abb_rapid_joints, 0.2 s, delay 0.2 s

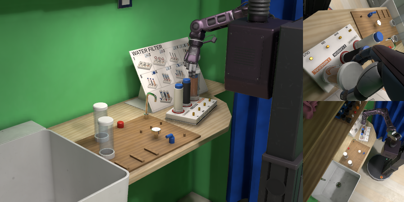R joints 103 61 -124 77 123 -68 -103, 482 -359 172, 17 -27 -95, -26 92 -30, 53, tips 9 5 104, 20 71 105, 6 70 105, -8 34 54, -18 33 49. Torso joints 721. Base. Camera -451 1211 733, 56 -75 -36, -80 -60 0
MoveAbsJ [103.3,60.7,-123.9,77.0,122.9,-68.4,-103.4], vmax, fine, tool0;
g_MoveTo 52.6;
Set_thumb [8.9,5.3,104.0];
Set_index [20.1,70.5,105.3];
Set_middle [5.8,70.5,105.2];
Set_ring [-8.2,34.1,54.4];
Set_little [-18.1,32.8,49.0];
Set_torso [721.3];
Set_base [0.0,0.0,0.0];

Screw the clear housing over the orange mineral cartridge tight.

MoveAbsJ [103.8,62.0,-124.2,79.1,121.5,-65.1,-94.8], vmax, fine, tool0;
g_MoveTo 36.6;
Set_thumb [17.7,25.2,102.8];
Set_index [18.8,61.1,105.2];
Set_middle [4.8,60.8,103.2];
Set_ring [-8.2,34.1,51.0];
Set_little [-17.0,33.8,46.5];
Set_base [-0.1,-0.1,0.0];
